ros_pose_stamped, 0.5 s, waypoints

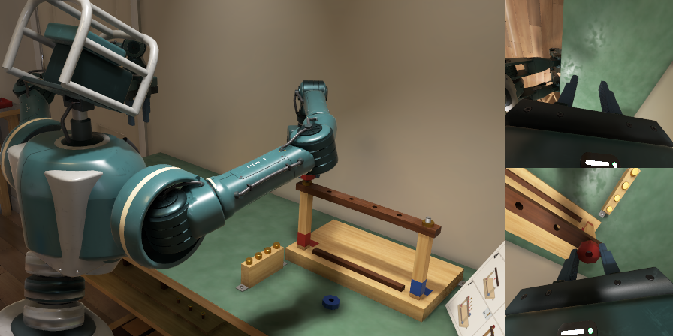R 571 -147 257, 0 0 -100, -72 70 0, 38. L 400 331 335, 0 1 -100, 100 -2 -1, 39. Base. Camera -477 -886 764, 70 62 -36, 67 -74 2
right_pose: {position: {x: 0.5706, y: -0.1471, z: 0.2572}, orientation: {x: 0.389, y: -0.921, z: 0.001, w: 0.002}}
right_gripper: {position: 0.0378}
left_pose: {position: {x: 0.3999, y: 0.3306, z: 0.3347}, orientation: {x: -0.715, y: -0.699, z: -0.001, w: 0.004}}
left_gripper: {position: 0.0394}
base: {forward: 0.0000, left: 0.0000, turn_left: 0.000}

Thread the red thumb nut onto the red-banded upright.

right_pose: {position: {x: 0.5705, y: -0.1462, z: 0.2551}, orientation: {x: -0.203, y: -0.979, z: 0.000, w: 0.001}}
right_gripper: {position: 0.0000}
left_pose: {position: {x: 0.4003, y: 0.3305, z: 0.3345}, orientation: {x: -0.715, y: -0.699, z: -0.001, w: 0.005}}
base: {forward: 0.0000, left: 0.0002, turn_left: 0.000}
